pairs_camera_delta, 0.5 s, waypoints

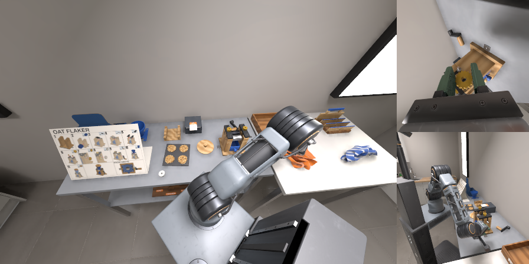R 374 33 778, -48 -17 86, 5 97 22, 33. Base. Head -44 49. Camera 742, 0 -65 -76

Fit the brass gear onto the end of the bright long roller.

position x=-18 y=-7 z=+27 rotation rx=+0.0 ry=-0.1 rz=+0.0 grip=-33 | base forward=+0 left=+0 turn_left=+0.0
